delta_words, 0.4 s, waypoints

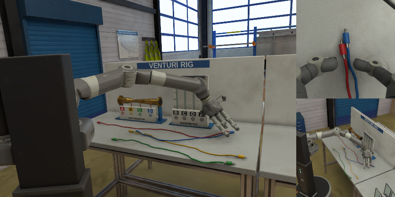R 393 437 1209, 47 88 -1, 11 -7 -99, 26, tips 0 -26 158, 30 122 159, 0 23 160, -30 124 158. Base. Camera 479, -1 20 98, 100 6 0

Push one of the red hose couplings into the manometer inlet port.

R right 47 down 11 away 1 tipnear 1 ccw 7 close 1t500500500i500503497m500500500r500501499 B500500500
